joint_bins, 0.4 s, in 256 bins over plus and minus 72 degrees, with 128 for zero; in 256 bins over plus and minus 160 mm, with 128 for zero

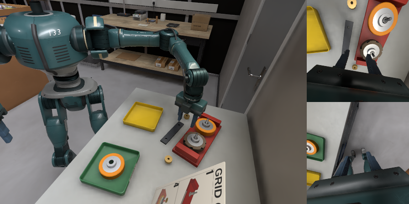R joints 115 26 -113 98 -69 77 -114, 453 -88 207, 0 -1 -100, 0 -100 1, 51. L joints 100 79 -108 83 -88 83 130, 423 535 122, -1 1 -100, 80 60 0, 50. Torso joints 436. Base. Camera 837 263 583, -76 22 -61, 25 97 4

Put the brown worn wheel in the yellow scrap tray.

129 128 128 128 128 129 128 117 130 110 117 95 140 123 111 116 126 128 128 128
